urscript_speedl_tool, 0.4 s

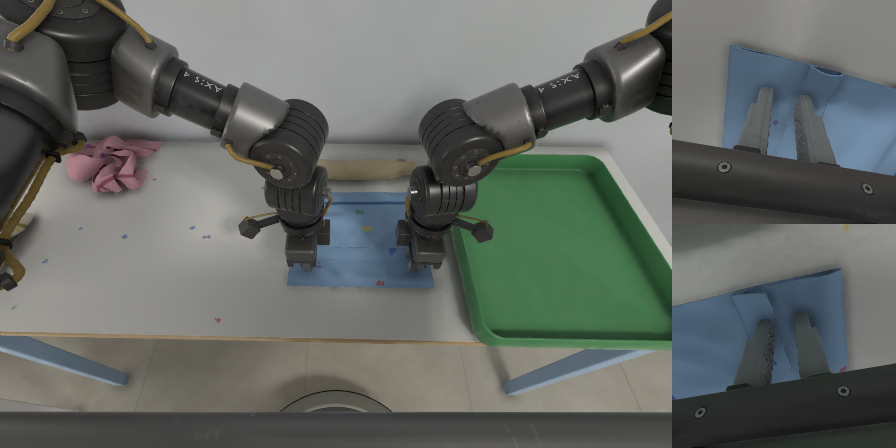R 148 551 301, 0 100 0, -2 0 -100, 20. L -55 551 304, 0 100 0, 2 0 100, 20. Base. Head 0 55. Camera 567, 0 82 57, 100 0 0

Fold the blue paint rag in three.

speedl(in_tool([-0.001, -0.017, 0.003, 0.00, 0.00, 0.00]), a=5) # right
rq_move(169) # right
speedl(in_tool([0.000, 0.016, 0.000, 0.00, 0.00, 0.00]), a=5) # left
rq_move(175) # left
set_base([0.000, 0.000, 0.000])
set_head([0.00, 0.00])
